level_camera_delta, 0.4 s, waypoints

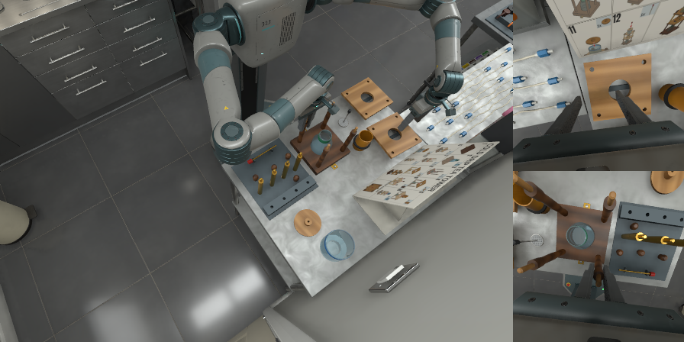R 204 945 592, 0 100 0, -83 0 -56, 21. L 676 1029 662, 0 100 0, -87 0 -49, 83. Base. Camera 1901, 2 92 39, 100 -2 0

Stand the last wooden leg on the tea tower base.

R501510500500500500491 L500500500 B500500500
